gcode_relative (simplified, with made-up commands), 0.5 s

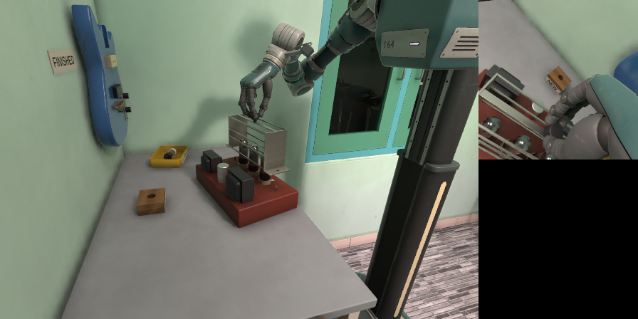R 419 -118 1051, 3 0 -100, 95 31 2, 12, tips 15 31 124, 25 55 125, 7 61 125, -10 42 56, -22 42 51. Base. Camera 621 573 1220, -20 -89 -40, -98 22 0

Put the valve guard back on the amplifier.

G91 G1 X-0.6 Y0.8 Z-31.2 A0.0 B0.0 C0.0 S0.0
